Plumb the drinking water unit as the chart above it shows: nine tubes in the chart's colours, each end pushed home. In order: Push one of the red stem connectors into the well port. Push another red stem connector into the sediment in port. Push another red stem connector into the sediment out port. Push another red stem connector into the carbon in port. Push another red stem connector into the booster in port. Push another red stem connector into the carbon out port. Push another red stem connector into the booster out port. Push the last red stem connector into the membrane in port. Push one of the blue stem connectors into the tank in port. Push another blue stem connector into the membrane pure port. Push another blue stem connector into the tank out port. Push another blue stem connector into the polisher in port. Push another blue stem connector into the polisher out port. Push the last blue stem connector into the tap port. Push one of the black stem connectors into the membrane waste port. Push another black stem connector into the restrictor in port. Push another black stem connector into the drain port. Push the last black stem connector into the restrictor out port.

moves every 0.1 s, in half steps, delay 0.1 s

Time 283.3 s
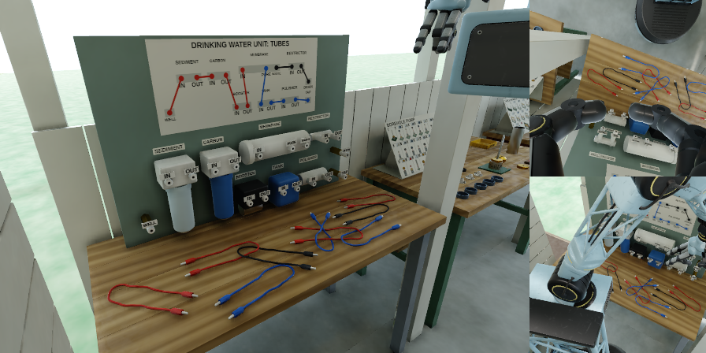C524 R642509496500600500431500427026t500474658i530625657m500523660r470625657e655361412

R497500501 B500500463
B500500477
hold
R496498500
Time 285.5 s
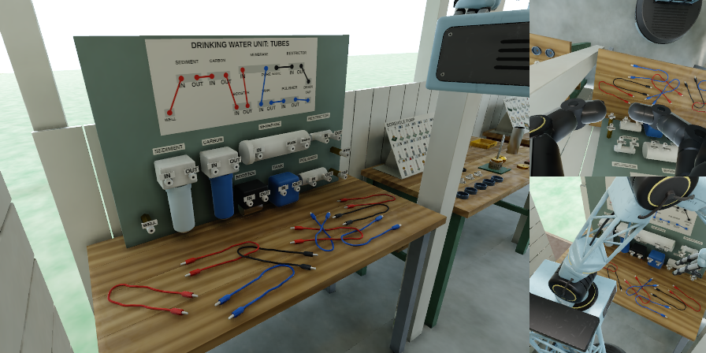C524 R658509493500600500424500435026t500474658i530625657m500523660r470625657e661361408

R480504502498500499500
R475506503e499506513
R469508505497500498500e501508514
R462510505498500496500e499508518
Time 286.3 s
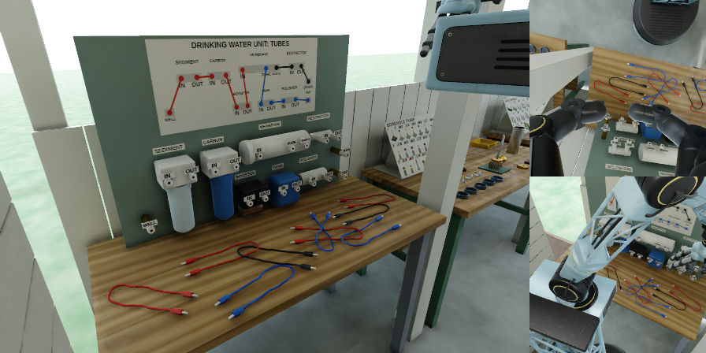C524 R645512495503600497424500435026t500474658i530625657m500523660r470625657e659364415

R434514505499498495500e488512532
R428514503497498493500e486514534
R423514503500500493500e484516537
R420514505501500494500e482514538
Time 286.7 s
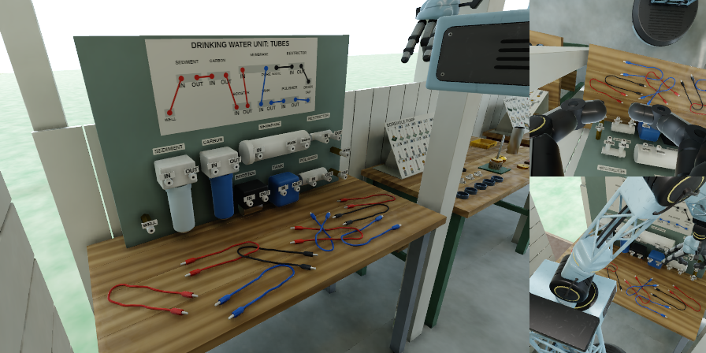C524 R633514496507600495425502434026t500474658i530625657m500523660r470625657e657366420

R417514501502500492500e479514539
R411514500502498492500e476518539
R407514500504498493500e473518540
R404514496506498494500e471518541
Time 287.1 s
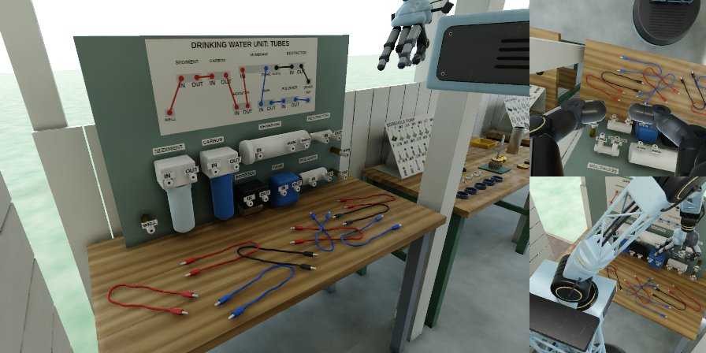C524 R617517496513599497425508434026t500474658i530625657m500523660r470625657e653369428

R401514494507500492500e468518541
R397512492509500494500e463520541
R394512490510500495500e462520540
R393510487512498496500e460520539
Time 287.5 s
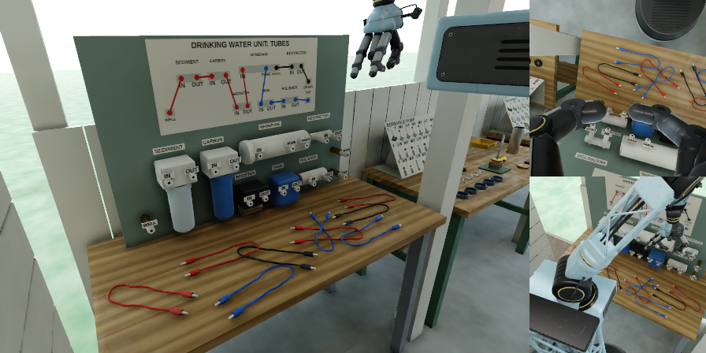C524 R594520495518598502426515435026t500474658i530625657m500523660r470625657e644374439

R392510481513498498500e457522540
R389508479514498499500e455520536
R388506477515500502500e452522537
R386504473517500503500e450522533
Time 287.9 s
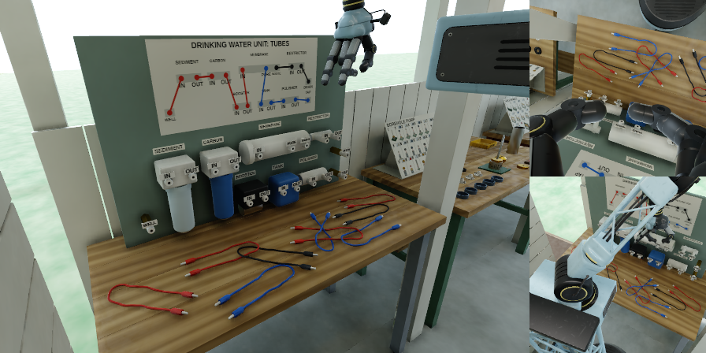C524 R575522492520597510427522436026t500474658i530625657m500523660r470625657e637377445

R385504470517500506500e448522532
R385504466518500509500e447522529
R387500462517500510500e447522526
R389500456516500512500e446522523
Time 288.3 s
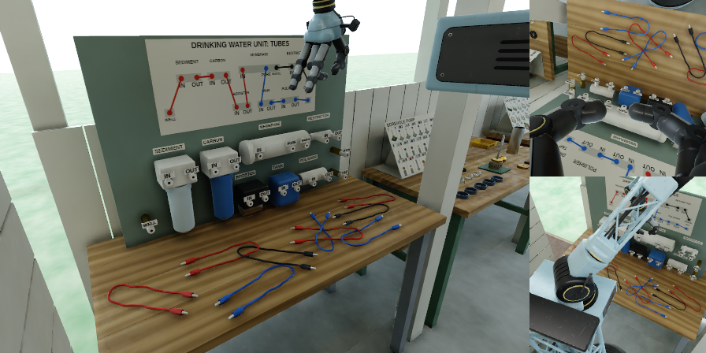C524 R549523486516596523425527440026t500474658i530625657m500523660r470625657e623383453

R391498453515500514500e444522522
R395498450514500515500e445522521
R396494448513500517500e446520516
R400494444511500516500e447522515
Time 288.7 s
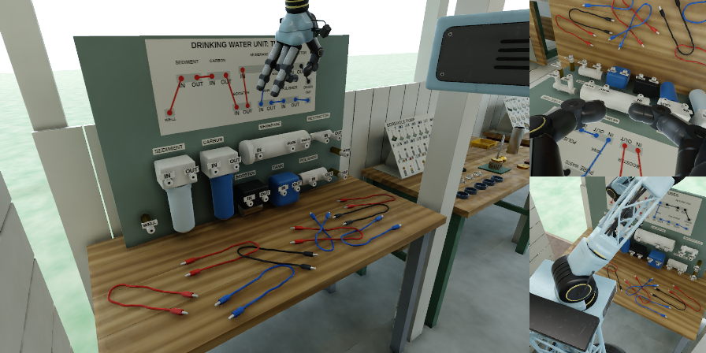C524 R529523478509594532423527443026t500474658i530625657m500523660r470625657e614386456

R403492444510500518500e449520511
R410492443509500520500e452520510
R416492442509500520500e453518509
R423490442507500519500e454518507
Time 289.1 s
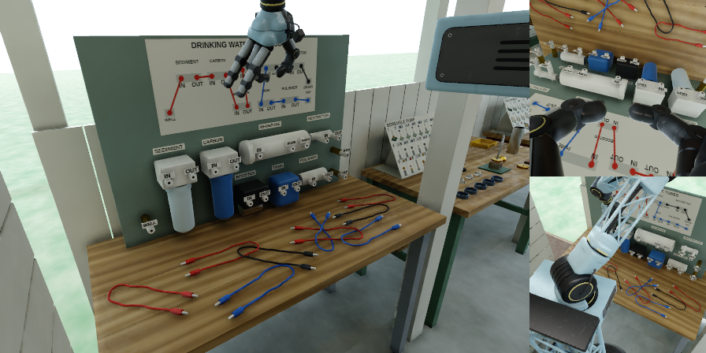C524 R507521465497592540419521445026t500474658i530625657m500523660r470625657e600391459

R426490444505500519500e457518505
R433490445503500518500e463514503
R441490448503500518500e464514502
R446490451502500515500e466514503
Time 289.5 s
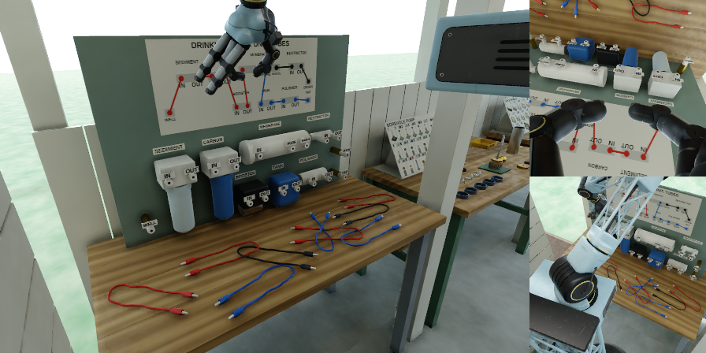C524 R492519454486589543417512446026t500474658i530625657m500523660r470625657e592395460

R453492455501500514500e470512503
R459492459501500514500e474510501
R465492465500500512500e479508499
R474494470499500509500e482510499
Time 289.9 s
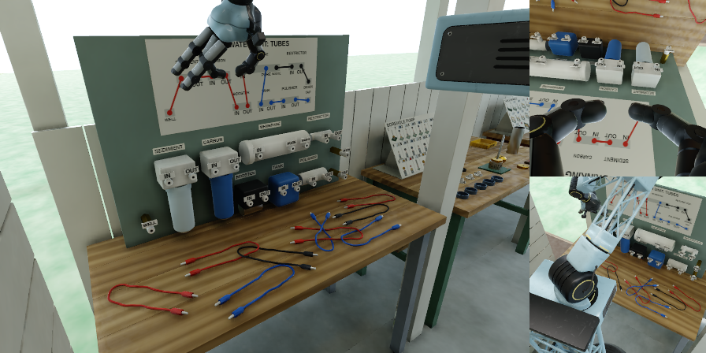C524 R484517446478587544415505447026t500474658i530625657m500523660r470625657e587396460

R480494476500500507500e486508501
R485496482
R490498489500500504500
hold
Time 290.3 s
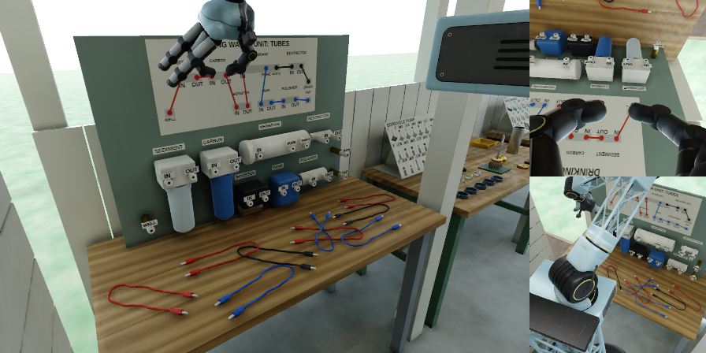C524 R479516440474586544415501447026t500474658i530625657m500523660r470625657e583398460

hold
R502498501
hold
hold
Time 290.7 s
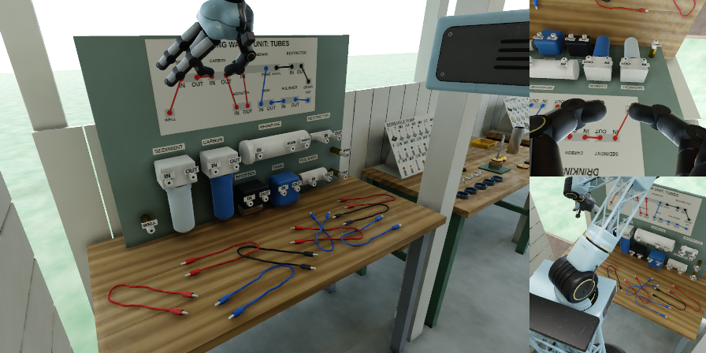C524 R478516440473586544415500447026t500474658i530625657m500523660r470625657e583398460

hold
R502498501
hold
R502498501
hold
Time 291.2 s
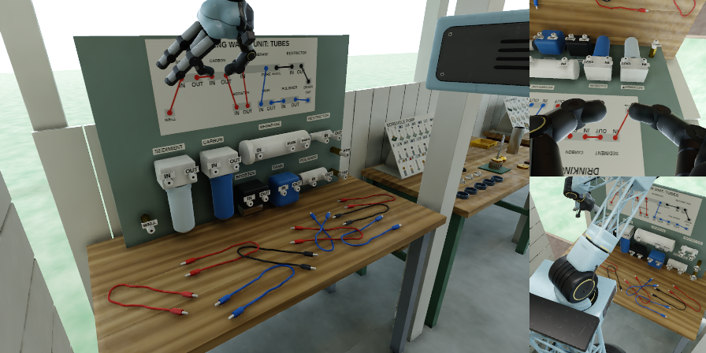C524 R479516440473586544415500447026t500474658i530625657m500523660r470625657e584398460

R500500500
R498502499
R498508499e497508501
R500514500e500516500
R502522501e503524499
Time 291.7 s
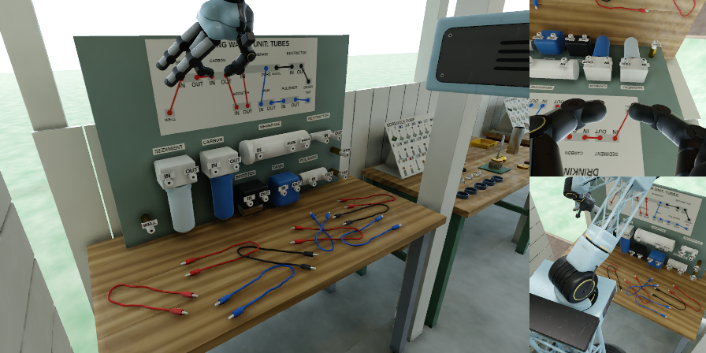C524 R478517440473586543415500447026t500474658i530625657m500523660r470625657e583399460

R502528501e503530499
R500534500e500536500
R498540499e498540499
R500548500e497546501
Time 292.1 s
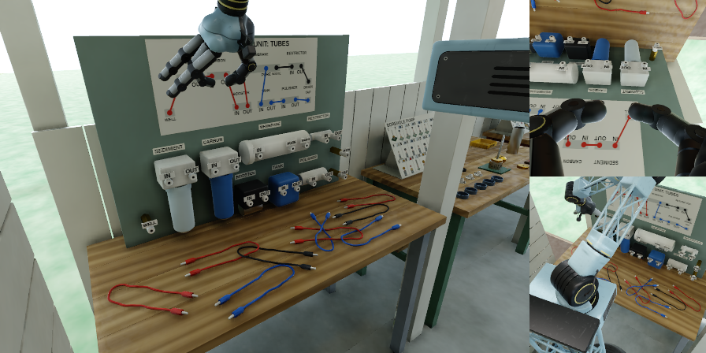C524 R478524440473586543415500447026t500474658i530625657m500523660r470625657e584406460

R500554500e496550502
R502554501e496550502
R500550500e497546501
R501544498e500544500
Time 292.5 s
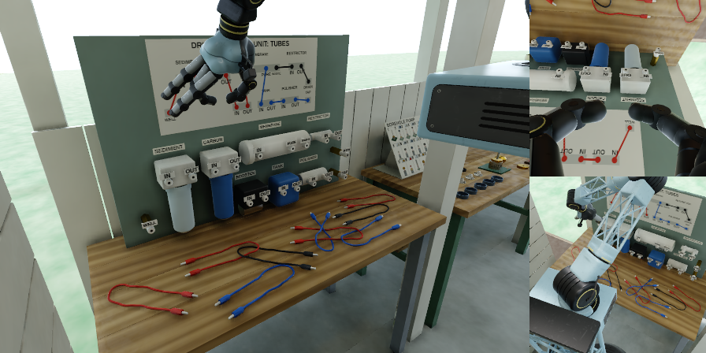C524 R478535440473586543415500447026t500474658i530625657m500523660r470625657e583416460

R501542498e501542498
R502542501e503544499
R501544503e500544500
R500542500e500542500
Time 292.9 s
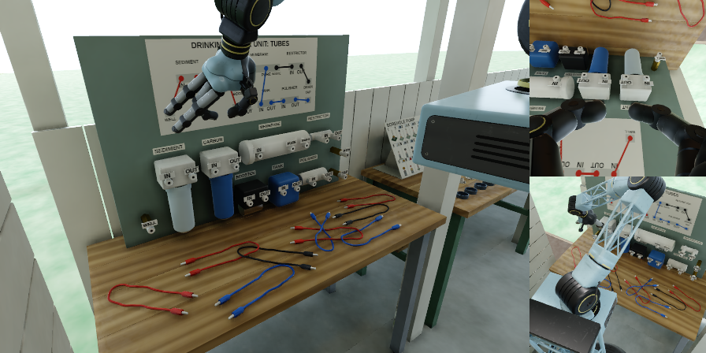C524 R478543440473586544415500447026t500474658i530625657m500523660r470625657e583423460

R500544500e500542500
R500542500e500544500
R500542500e500544500
R500544500e500544500
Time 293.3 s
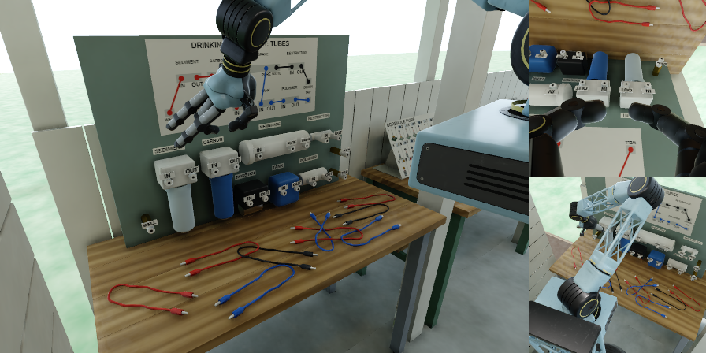C524 R478551440473586544415500447026t500474658i530625657m500523660r470625657e583432460

R501544498e500544500
R500542500e500544500
R500540500e500542500
R500542500e500542500
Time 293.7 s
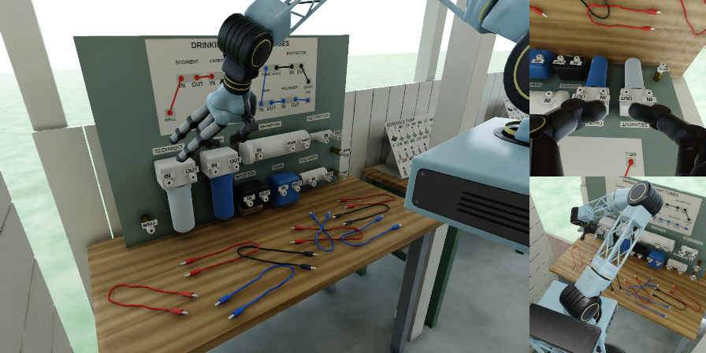C524 R478560440473586544415500447026t500474658i530625657m500523660r470625657e583440460

R500542500e500542500
R500542500e500542500
R502542501e500542500
R502542501e500542500
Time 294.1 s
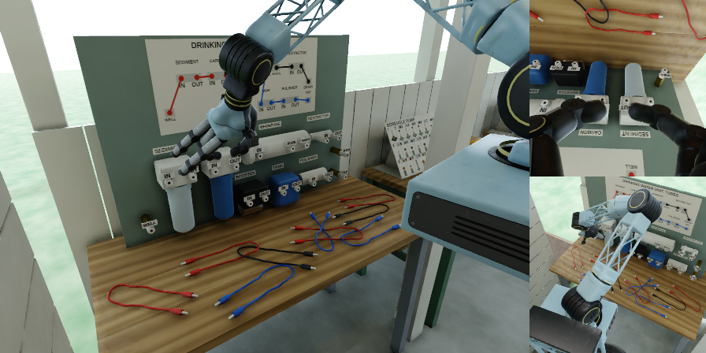C524 R478569440473586544415500447026t500474658i530625657m500523660r470625657e583449460

R500542500e500542500
R500540500e500542500
R500540500e500542500
R500540500e500542500
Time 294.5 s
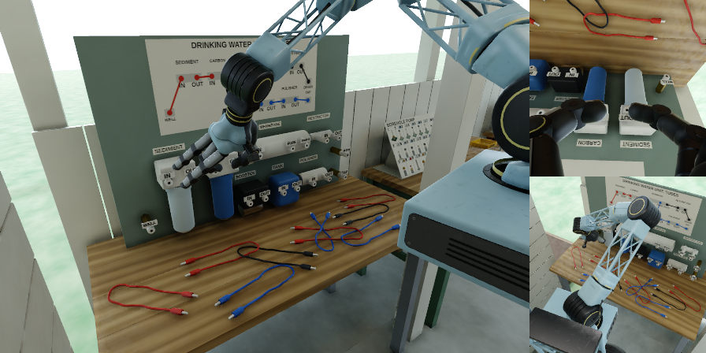C524 R478578440473586544415500447026t500474658i530625657m500523660r470625657e583460460

R500540500e501542498
R500546500e500544500
R501544498e500544500
R501544498e500544500
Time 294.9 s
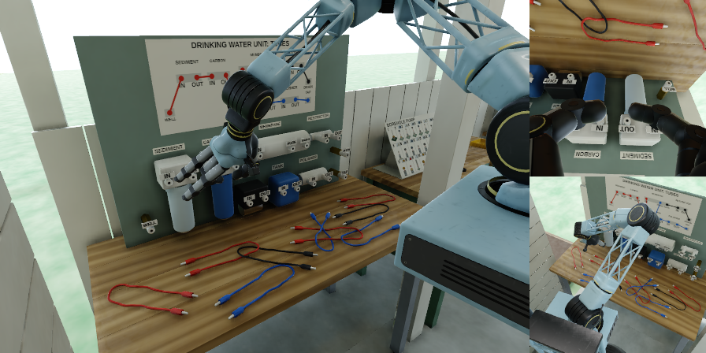C524 R478587440473586543415500447026t500474658i530625657m500523660r470625657e583469460

R500542500e501544498
R500546500e500546500
R500546500e500546500
R500546500e500546500
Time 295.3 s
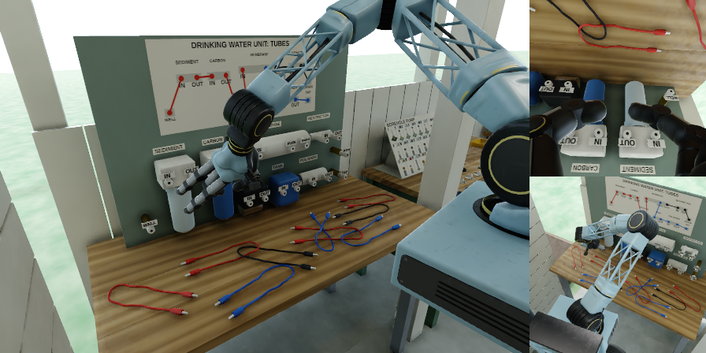C524 R478595440473586543415500447026t500474658i530625657m500523660r470625657e583475460

R502546501e500546500
R502544501e500544500
R500542500e500542500
R500540500e500542500
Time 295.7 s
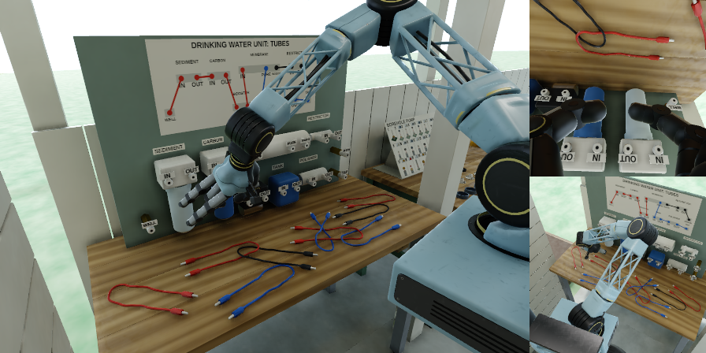C524 R478606440473586544415500447026t500474658i530625657m500523660r470625657e583487460

R500538500e500542500
R500534500e503538499
R500528500e507534497
R500520500e504524498
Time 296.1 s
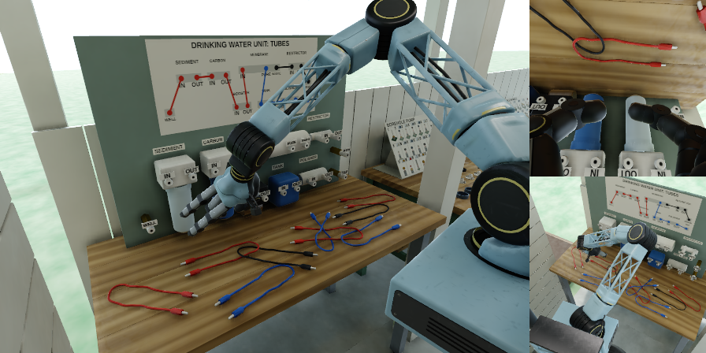C524 R478612440473586544415500447026t500474658i530625657m500523660r470625657e583493460

R500512500e501514498
Re499506502
R501504498
hold
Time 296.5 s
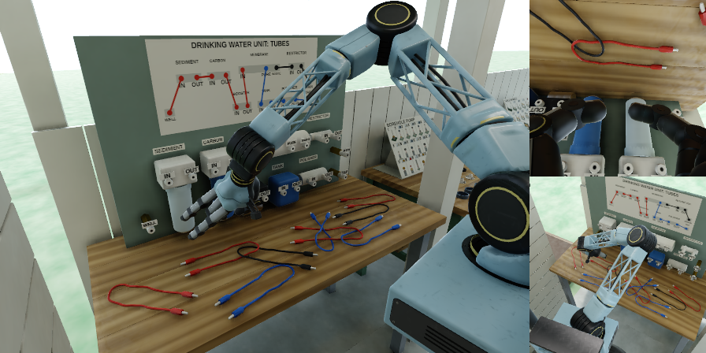C524 R478614440473586544415500447026t500474658i530625657m500523660r470625657e584496460

hold
hold
R481518496498492499500
R463534492495480497500
R451548489489462491500
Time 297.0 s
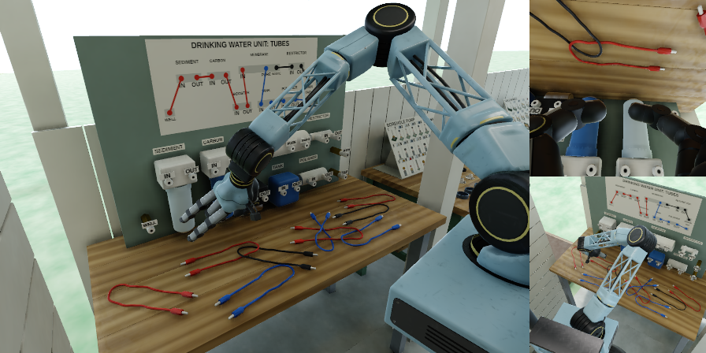C524 R476616439472586542417500444026t500474658i530625657m500523660r470625657e583497460

R451548492487448487500
R456546492486442485500e491530515
R456544492488444486500e486528512
R455540489488444486500e480544518
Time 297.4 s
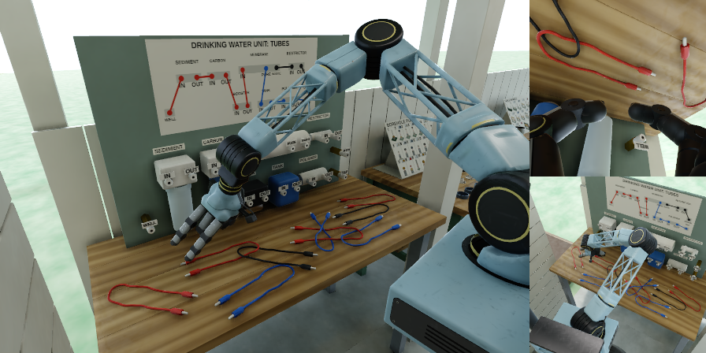C524 R465627437469593522445501416026t500474658i530625657m500523660r470625657e578506464

R456540492489446484500e476566528
R455540494492444483500e467576524
R452540490494444482500e456578518
R450540491495444481500e447576510
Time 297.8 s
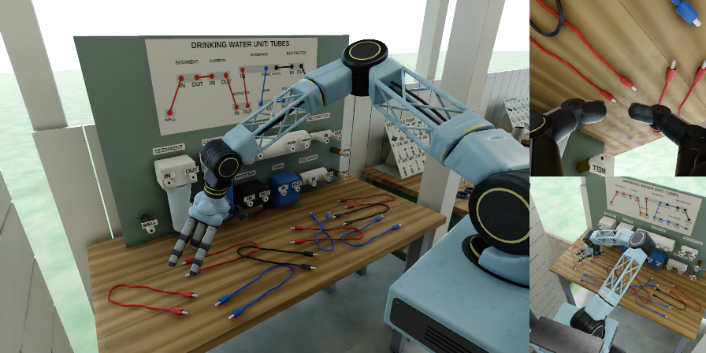C524 R457634435475596507477500403026t500474658i530625657m500523660r470625657e574517468

R449542488498444480500e434576500
R453548488499448483500e430574492
R468552490500464488500e447556491
R483548497501482494500e466538494
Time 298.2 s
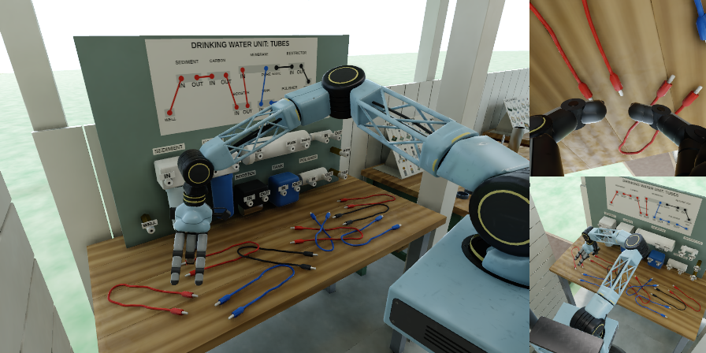C524 R447645432488599497516499401026t500474658i530625657m500523660r470625657e559535468

R495528497503494499500e485520498
hold
hold
hold
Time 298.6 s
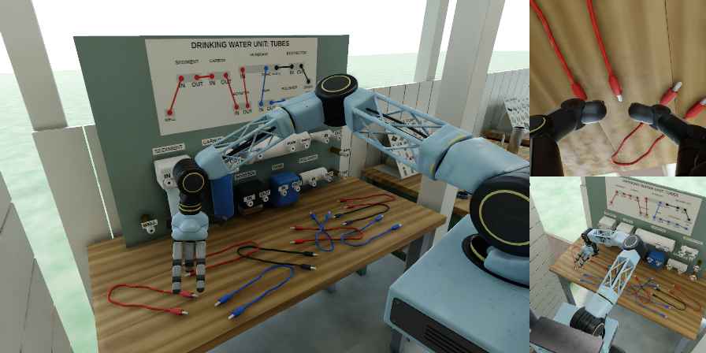C524 R447648432488599498519500402026t500474658i530625657m500523660r470625657e557537468

hold
hold
R507522504500504500500
R512542507500510500500
R514554508500510500500
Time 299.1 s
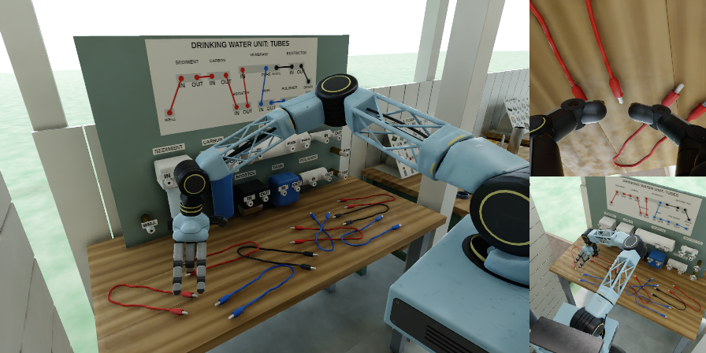C524 R448651433488599498517500401026t500474658i530625657m500523660r470625657e557538468

R509546505500506500500e497528505
R505542503
R502534501
R500520500
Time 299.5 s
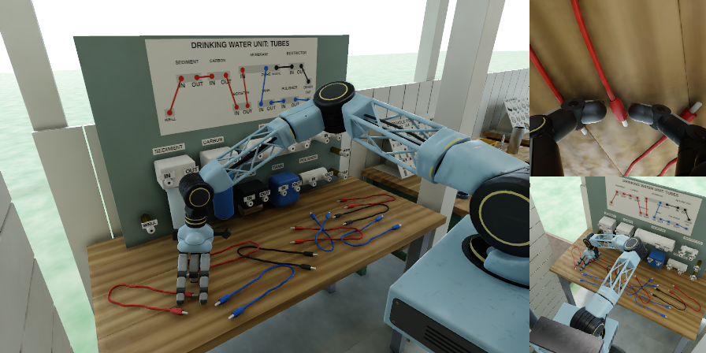C524 R449660434488599498513500401026t500474658i530625657m500523660r470625657e556543469

hold
R501508498
R501508498
hold
Rt500502501m500498501
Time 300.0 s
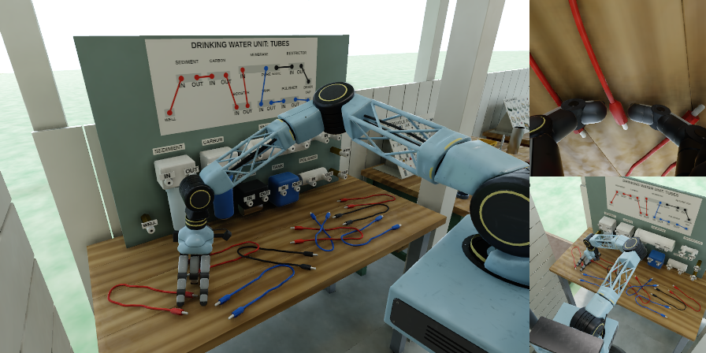C524 R449661434488599498513500401024t500475657i530625657m500522659r470625657e556543469

Rt500504501m500496501
hold
Rt500503501m500496501
Rt500503501m500496501
Rt500498501m500496501
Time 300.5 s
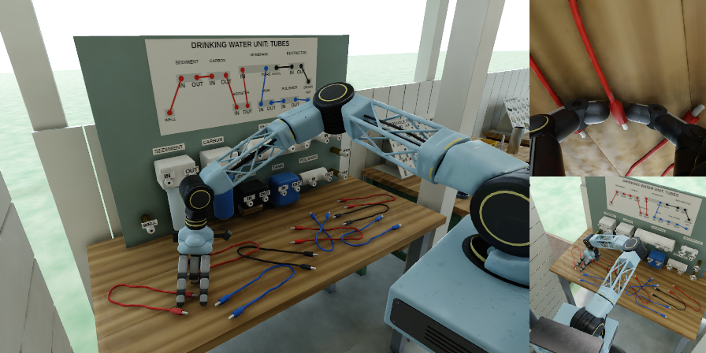C524 R449661433488599498513500401017t500478657i530625657m500518659r470625657e556543469

Rt500503498i500497503m500492496r500497502
Rt500509495i500493506m500484491r500493506
R502508501t500515492m500478486r500493506
Ri500492507m500481488r500492506
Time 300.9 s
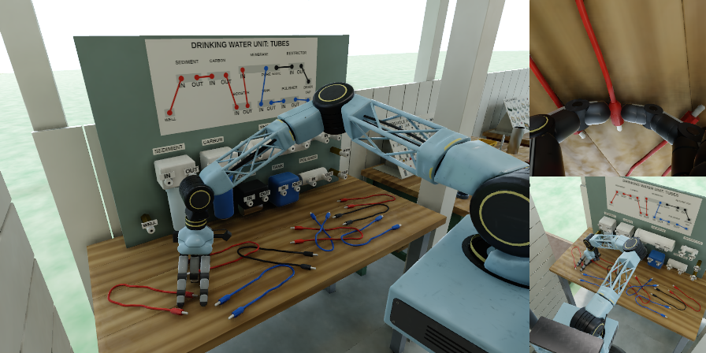C524 R449661433488599498513499401010t500480656i530624657m500513657r470619661e556544469

Rt500515493m500479488r500492506
Rt500515493r500492506
Ri500490508m500478487r500492505
R501506503i500490508r500492505
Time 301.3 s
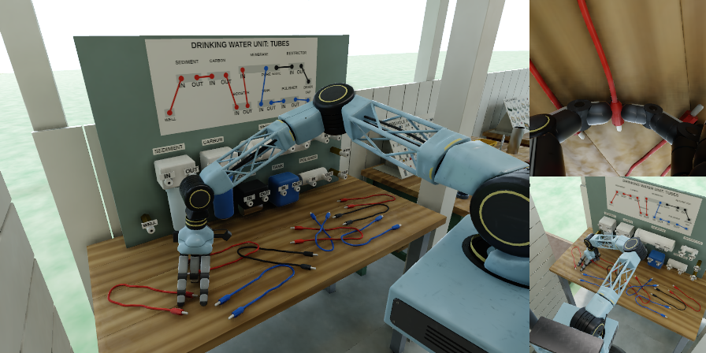C524 R449661433489599497513498401009t500482656i530623659m500514658r470615665e556544469

Rr500492505
Ri500504496r500507495
Ri500507493r500514489
Ri500507493m500477486r500514488
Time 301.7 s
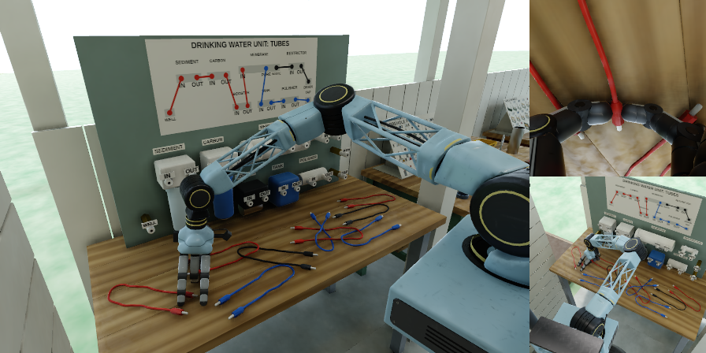C524 R449661433488599497513498401009t500482655i530625657m500514658r470619662e556544469

Ri500502499r500512489
Ri500497503r500504496
Ri500497503r500500501
Rr500497503
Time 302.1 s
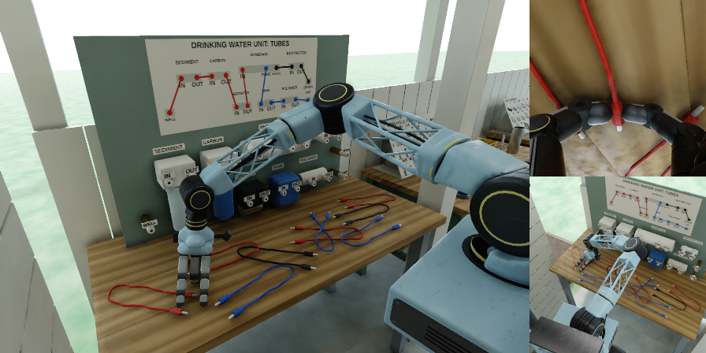C524 R449661433488599498513500401009t500482656i530626656m500514658r470628653e556544469

hold
hold
hold
R501478503
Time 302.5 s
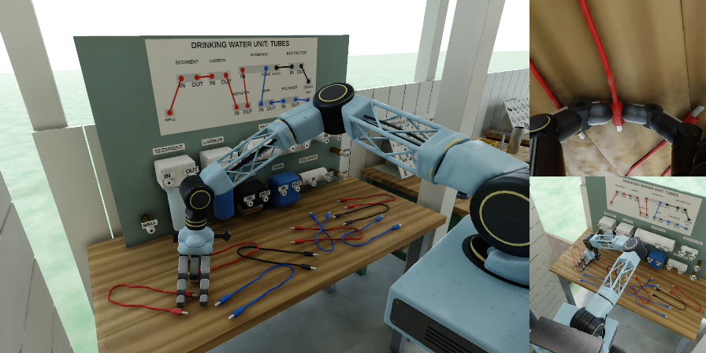C524 R449661433488599498513499401009t500482656i530626656m500514658r470624658e556544469

R501450503502502501500
R506418501500506504500r500504496e527450502
R513406501499512506500e539444505
R517398506499518509500e549434504
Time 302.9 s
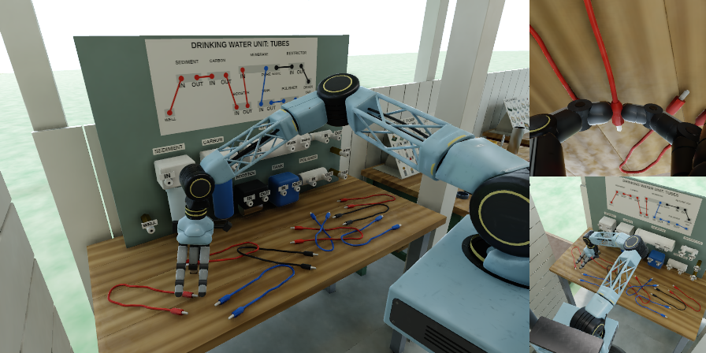C524 R450647434486599499509500400009t500482656i530623658m500514658r470624657e561535469

R520396505501520510500e556426501
R522392506500524512500e558422497
R525390508499526513500e562420493
R525390508499526513500e564418487
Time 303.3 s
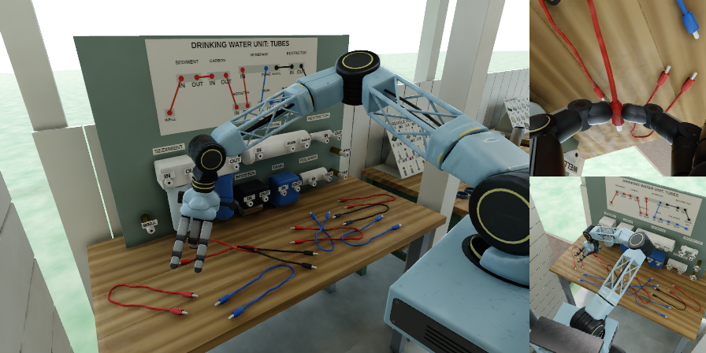C524 R454629435478598501495500400009t500482656i530623658m500514658r470625657e570523469

R526392507502524513500e562420482
R522390506503524511500e558422477
R523390505503524511500e556424473
R522390506503524511500e556424469
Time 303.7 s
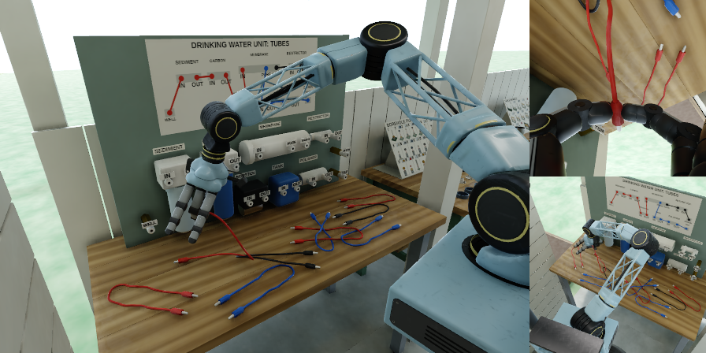C524 R459603437469595508475500403009t500482656i530623658m500514658r470625657e585502464

R524390507503524511500e555426463
R524390507503522511500e553428459
R522390506504522509500e550430456
R523390505505522510500e547430449
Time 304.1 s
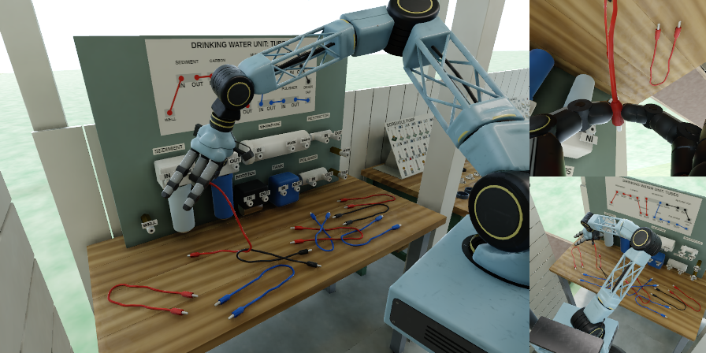C524 R464581438463592516460500408009t500482656i530623658m500514658r470625657e597487456

R521392504505524510500e548432445
R523390505507526511500e546432439
R525390506507526511500e544434435
R525392506510526511500e541438432
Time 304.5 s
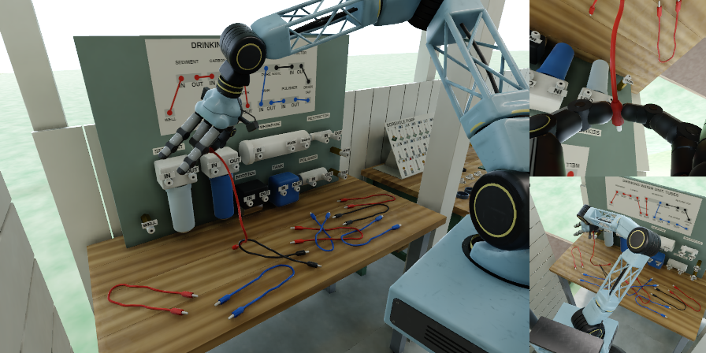C524 R468559440460588527444499417009t500482656i530623658m500514658r470625657e607473444

R523394505508526510500e537442431
R520398505506522509500e531452437
R516402505508518507500e525462447
R511416505505512503500
